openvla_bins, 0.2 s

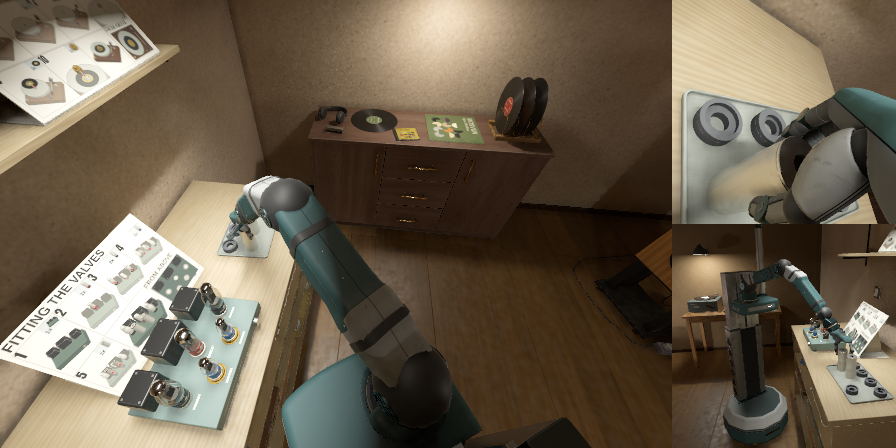R -331 29 1023, 6 61 79, -70 -54 47, 46, tips 15 16 124, 21 78 126, 4 77 125. Base. Camera 1704, 0 -66 -75

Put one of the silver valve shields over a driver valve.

128 128 128 128 128 128 80 129 126 128 128 129 128 128 129 128 128 128 128
